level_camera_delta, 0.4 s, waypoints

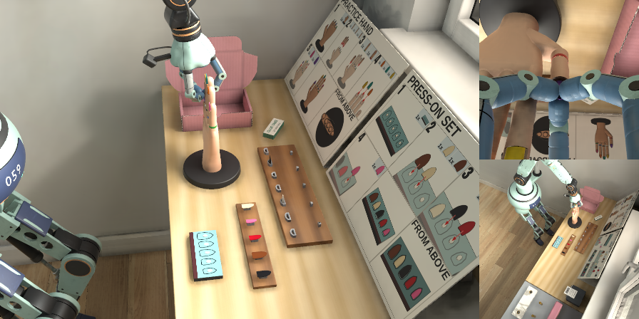R -71 580 952, 17 98 4, 29 -9 95, 3, tips 0 -9 133, 8 4 132, -9 5 132. Camera 747, 1 62 78, 100 -2 0

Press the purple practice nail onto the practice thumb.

R500506500500500500499t500501500i500500500
